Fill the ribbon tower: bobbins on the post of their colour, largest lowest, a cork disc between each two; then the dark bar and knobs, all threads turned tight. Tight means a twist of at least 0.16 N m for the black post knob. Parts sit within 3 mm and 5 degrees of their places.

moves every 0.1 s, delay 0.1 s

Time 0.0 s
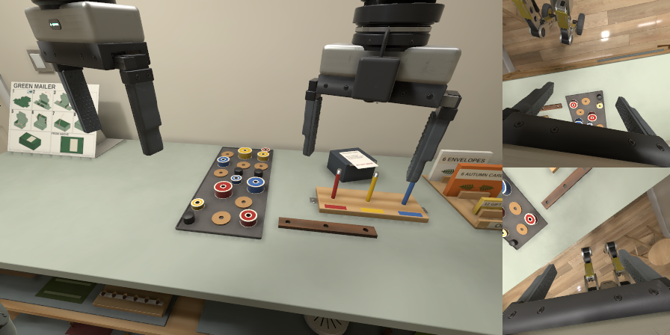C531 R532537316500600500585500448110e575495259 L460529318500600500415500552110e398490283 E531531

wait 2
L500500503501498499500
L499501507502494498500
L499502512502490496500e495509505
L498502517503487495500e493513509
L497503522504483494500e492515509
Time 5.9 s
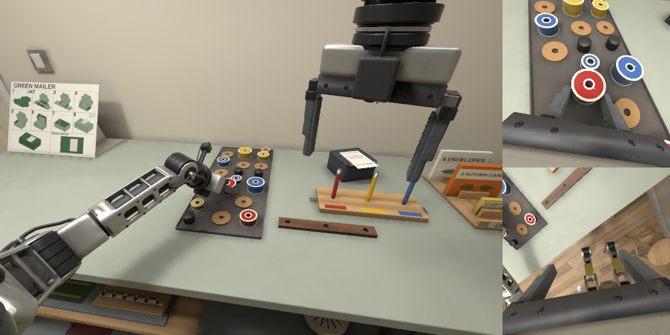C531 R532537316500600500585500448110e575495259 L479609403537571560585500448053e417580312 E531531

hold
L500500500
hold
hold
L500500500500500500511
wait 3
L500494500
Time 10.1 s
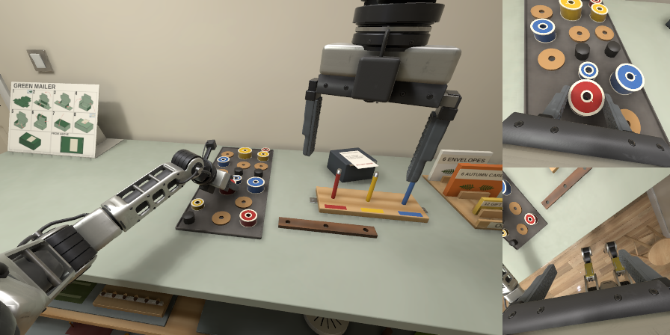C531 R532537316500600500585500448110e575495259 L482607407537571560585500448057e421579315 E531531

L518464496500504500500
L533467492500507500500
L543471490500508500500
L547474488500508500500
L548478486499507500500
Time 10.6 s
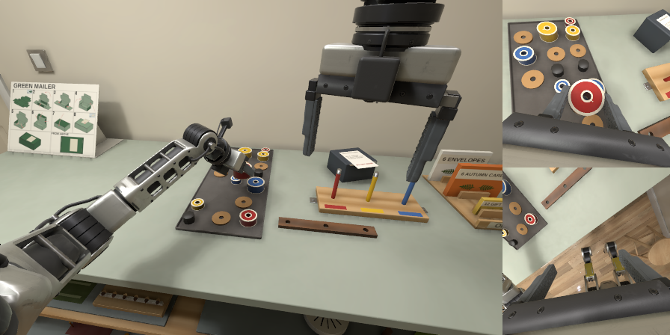C531 R532537316500600500585500448110e575495259 L499590403543571556579500438057e430575322 E531531

L549480485500506500500
L549482484500505499500
L549485483500504499500
L549487482500503500500
L550488481500503500500e538498504
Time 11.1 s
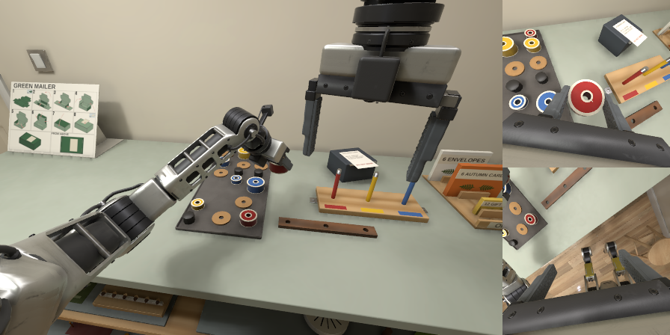C531 R532537316500600500585500448110e575495259 L526581394548571551573500432057e447573327 E531531

L550489481500503500500
L549490481500503500500
L546490482500503500500
L540491483500503500500
L523494490
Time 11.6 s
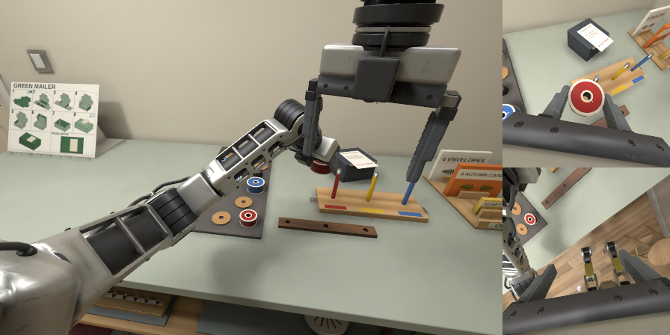C531 R532537316500600500585500448110e575495259 L552575384551571548569500428057e467569328 E531531

L507498497
hold
hold
L506503506
L512506512
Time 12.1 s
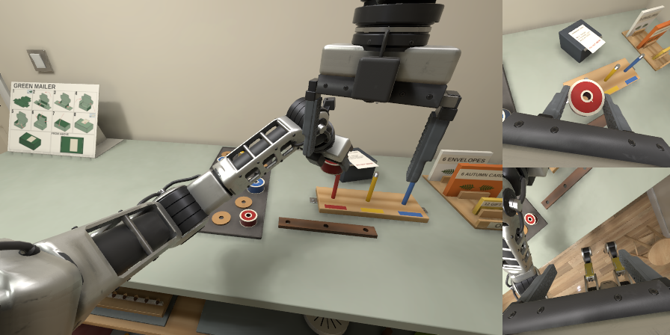C531 R532537316500600500585500448110e575495259 L555575384551571548569500427057e469568328 E531531

L516507516
L517507518
L515506515
L511505510
L506502506
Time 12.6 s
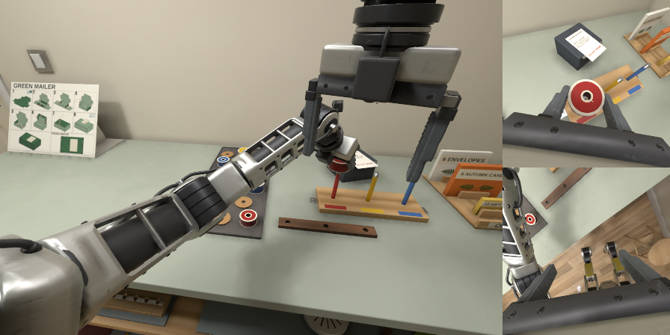C531 R532537316500600500585500448110e575495259 L562579392551571548569500427057e478563327 E531531

L502500502
hold
hold
L500504500
L500508500
L500510500
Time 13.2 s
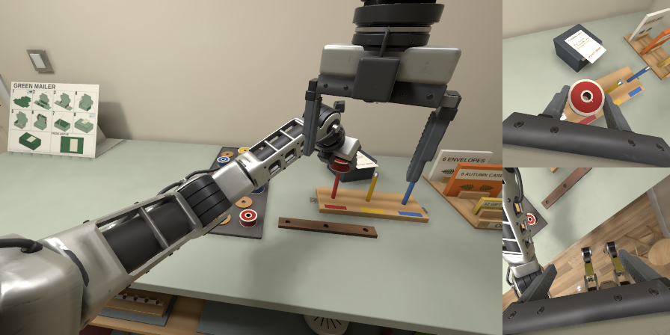C531 R532537316500600500585500448110e575495259 L563580392551571548569500427057e478564327 E531531

L500510500
L499510500
L499509500
L500505500
hold
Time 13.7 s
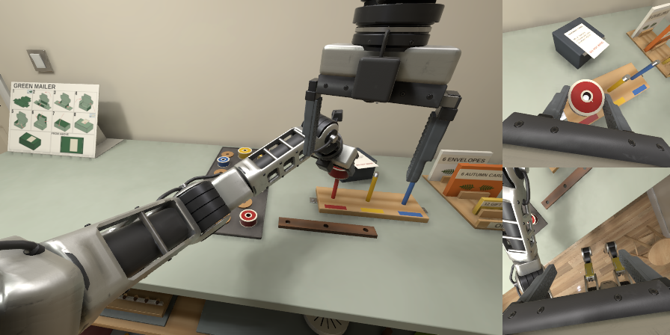C531 R532537316500600500585500448110e575495259 L563585392551571548569500427057e478566326 E531531

hold
hold
L500511500
L500522500
L500530500
L500531500
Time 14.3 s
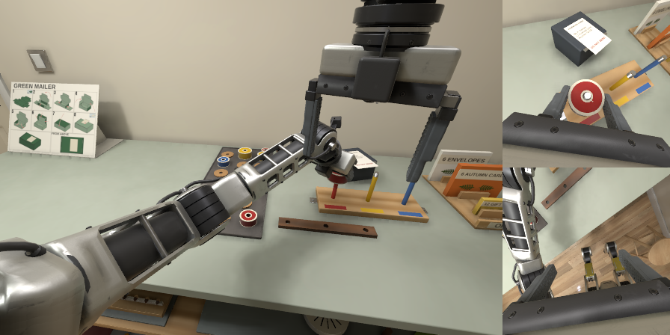C531 R532537316500600500585500448110e575495259 L563592392551571548569500427057e477569325 E531531

L500531500
L500527500e502512492
L500520499
L500511500
L500505500
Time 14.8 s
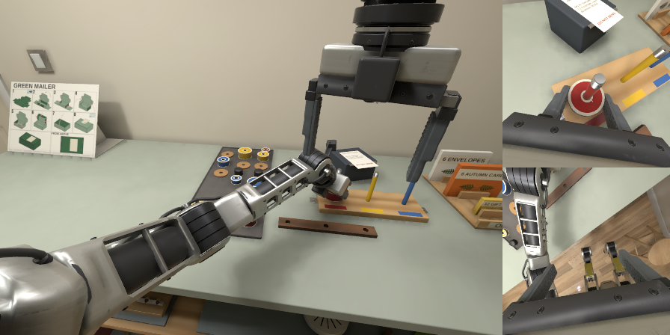C531 R532537316500600500585500448110e575495259 L563606392551571548569500427057e478574322 E531531

L500501500500500500511
hold
hold
hold
hold
hold
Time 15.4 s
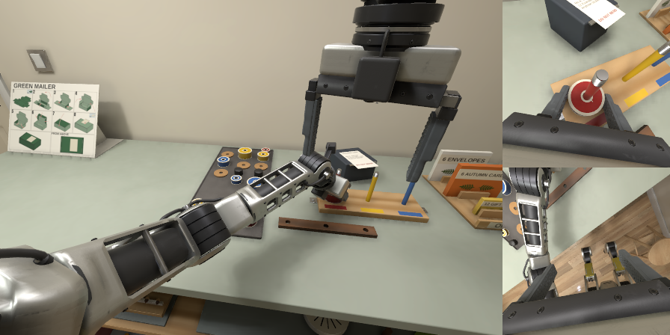C531 R532537316500600500585500448110e575495259 L563606392551571548569500427068e478574322 E531531

hold
hold
L496486495
L490471490
L485463488
L483462487500500500491
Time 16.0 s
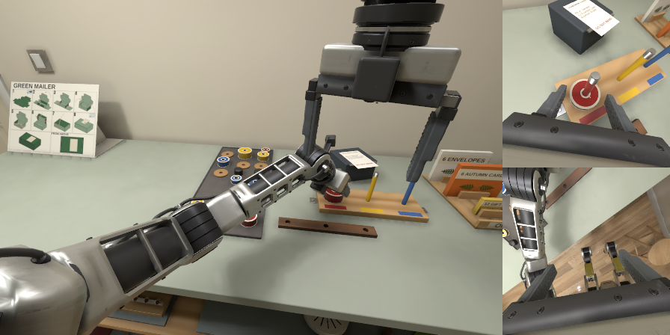C531 R532537316500600500585500448110e575495259 L559596389551571549569500427068e472574324 E531531

L476464486499499500500
L468469485499498501500
L457486487498498502500
L449503490497497502500
L445513492497496503500
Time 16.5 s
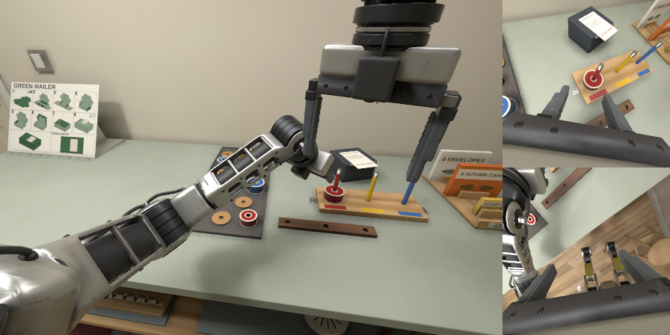C531 R532537316500600500585500448110e575495259 L540585382548573549571500430059e455576326 E531531

L445516493497496503500
L445517493497497502500e454509487
L445517493497497502500
L445517492497496503500
L445517492497496503500
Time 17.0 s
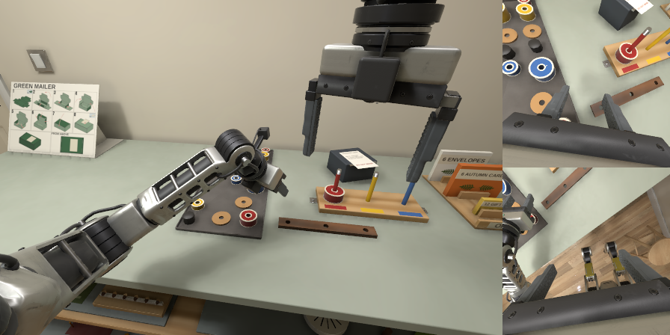C531 R532537316500600500585500448110e575495259 L510593378541577548576500435059e429579319 E531531

L446517493497496502500
L447516493497496502500
L450515493497497502500
L457512494498497502500
L475507497
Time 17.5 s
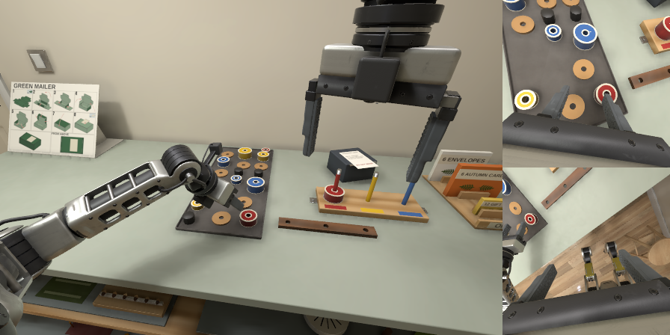C531 R532537316500600500585500448110e575495259 L482601374535581547580500440059e405572307 E531531

hold
L500501500
hold
L500502500
L500512500
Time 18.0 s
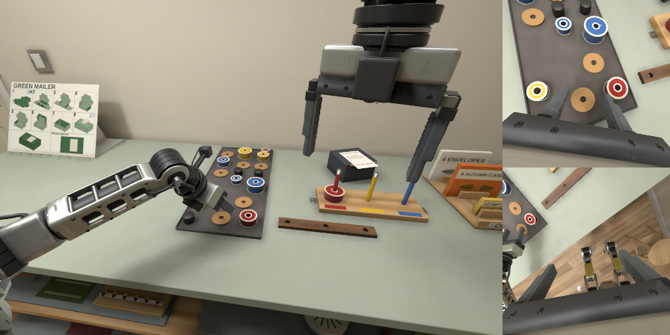C531 R532537316500600500585500448110e575495259 L480602374535581547580500440059e403571306 E531531

L500523501
L500524501
L501518500
L500509500
L500503500
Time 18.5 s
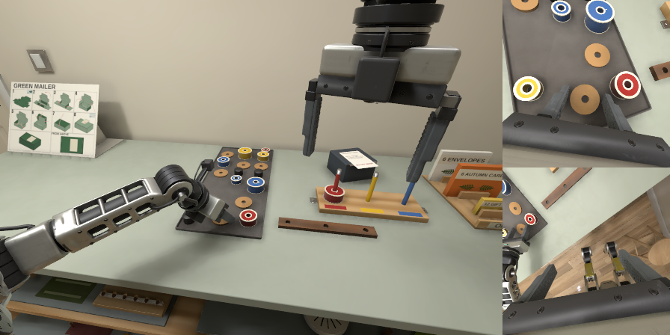C531 R532537316500600500585500448110e575495259 L480612374535581547580500440059e404575304 E531531

hold
L500501500499500500489
hold
L500501500500500500497
hold
L500500500500500500497
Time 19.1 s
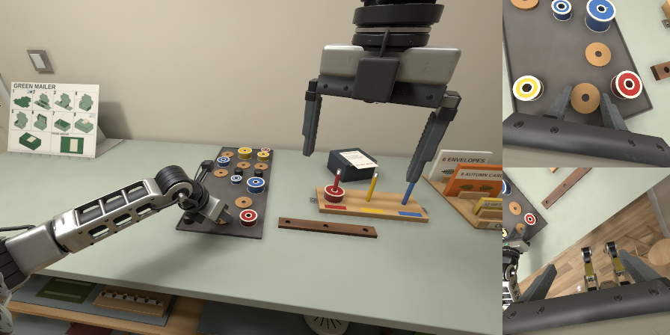C531 R532537316500600500585500448110e575495259 L480612374535581547580500441050e404575304 E531531

L501501500500500500497
L501501500500500500497
L500501500500500500497
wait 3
L501485500
L504469501
L516461504500501500500
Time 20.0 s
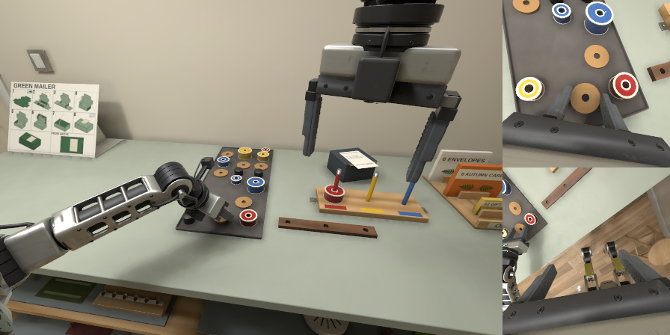C531 R532537316500600500585500448110e575495259 L481605374535581547580500441050e404573306 E531531

L528461507
L537463509500501500500
L541466509500502500500
L544468509
L545470510500501500500
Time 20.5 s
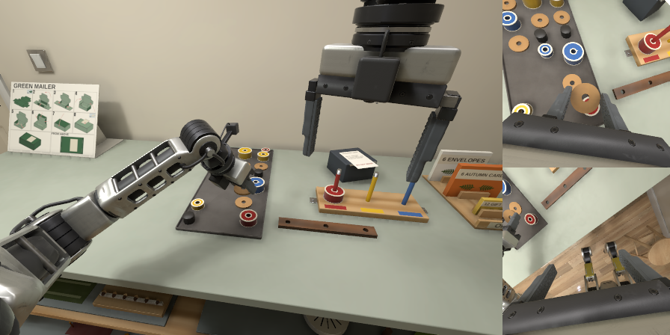C531 R532537316500600500585500448110e575495259 L500586378536582546579500439050e425574321 E531531

L548474511500502500500
L549480512
L551488512501501499500
L553496512501502499500e550493507
L553502512
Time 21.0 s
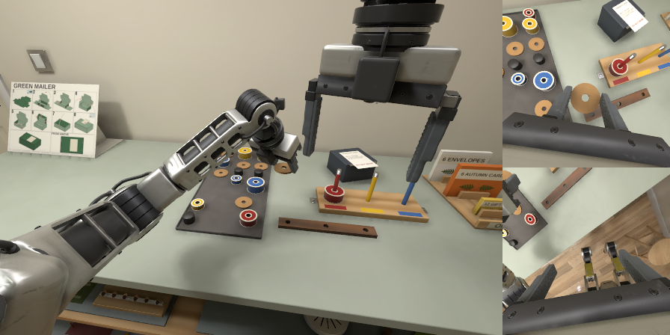C531 R532537316500600500585500448110e575495259 L528577385537582545577500436050e453568330 E531531

L553505512500501500500
L553506512500501500500
L553506512501502499500
L549507511
L542507510500501499500
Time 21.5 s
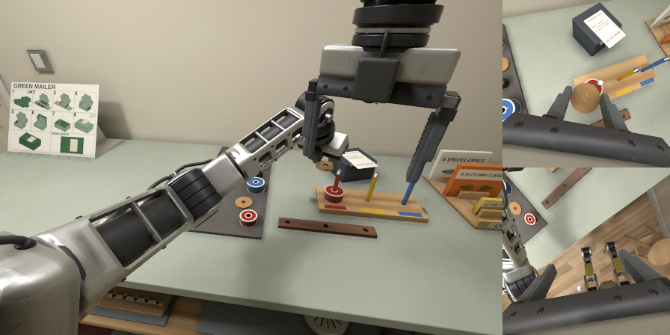C531 R532537316500600500585500448110e575495259 L557580390538582544575500434050e479559328 E531531

L525504506
hold
hold
hold
L500501501
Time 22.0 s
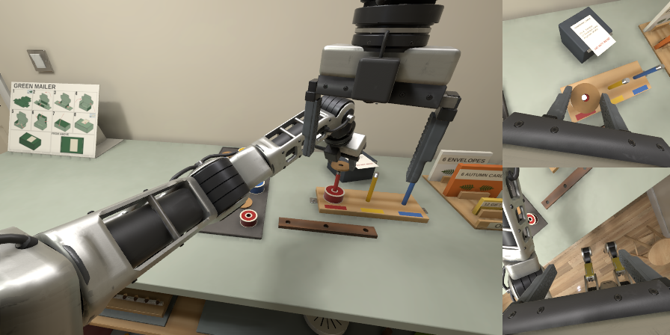C531 R532537316500600500585500448110e575495259 L563581392539582543575500434050e486555327 E531531

hold
L500503500
L500507500
L500511501
L500511501
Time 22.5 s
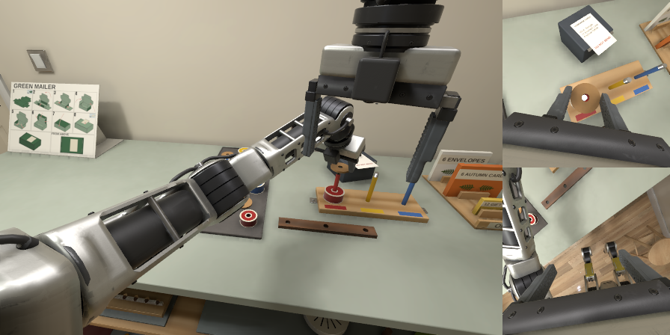C531 R532537316500600500585500448110e575495259 L563583392539581543575500434050e486556326 E531531

L501511500
L500510500
L500508500
hold
hold
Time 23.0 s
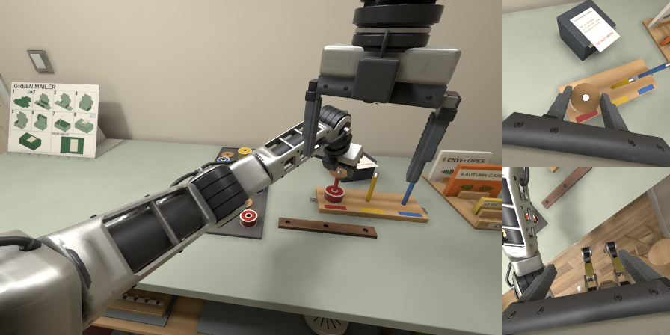C530 R532537316500600500585500448110e575495259 L563587392539581544575500434050e486558326 E531531

hold
L500501500
L499498500500500501497
L499498500500500500497
hold
L500501500
L501503500500500500497
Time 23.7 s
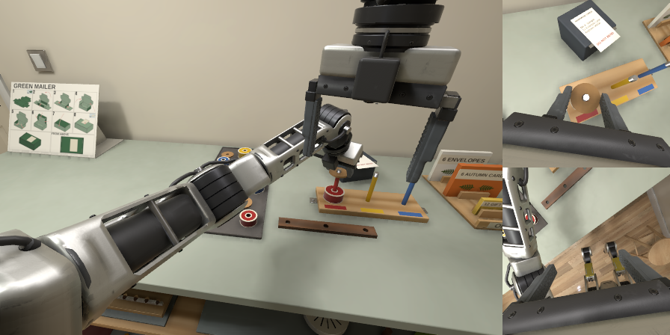C531 R532537316500600500585500448110e575495259 L563586392539581544575500434050e485557326 E531531

L500504500500500500497
L500504500
L500502500500500500497
L500501500500500501497
hold
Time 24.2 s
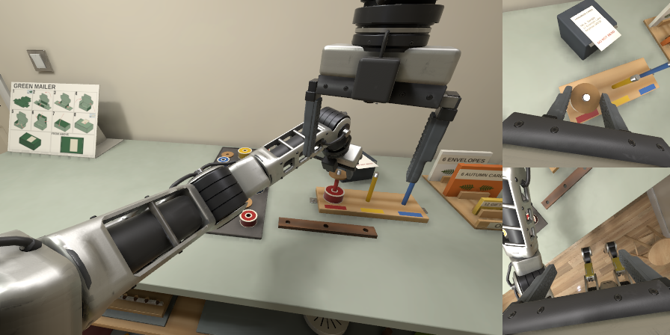C531 R532537316500600500585500448110e575495259 L563588392539581544575500434050e485558326 E531531

L500500500500500500500
L500502500
L500511500500500500497
L500521500500500500497
L500526500
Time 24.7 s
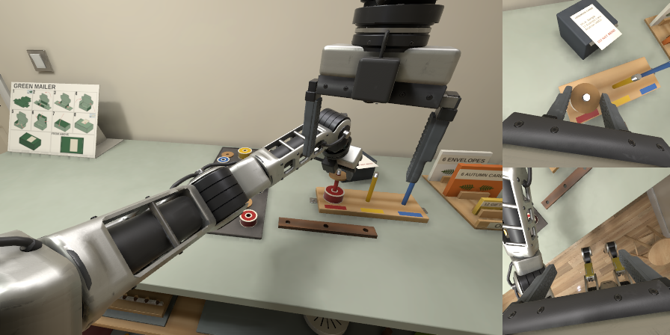C531 R532537316500600500585500448110e575495259 L563591392538581544575500434050e485560325 E531531

L500526500
L500520500
L500511500
L500505500
L500502500500500500512
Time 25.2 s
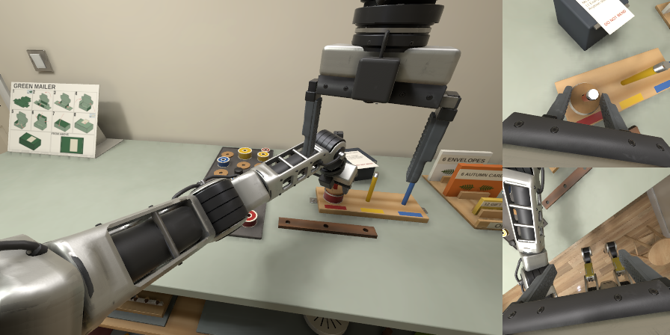C531 R532537316500600500585500448110e575495259 L563601392538581544575500434050e485563324 E531531

hold
hold
hold
hold
hold
L495487494
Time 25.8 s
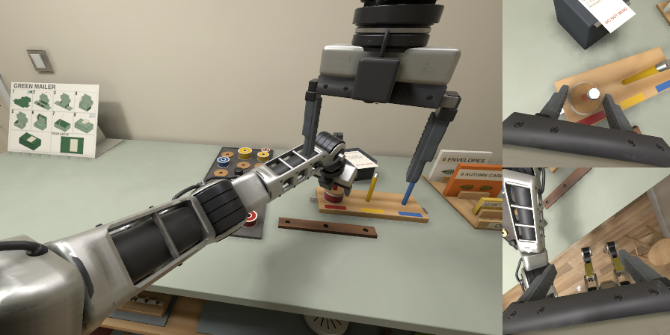C531 R532537316500600500585500448110e575495259 L563602392538581544575500434062e485563324 E531531

L490474489
L485468486
L482467483500500500493
L475472482500501499500
L466480483501501499500e460508507
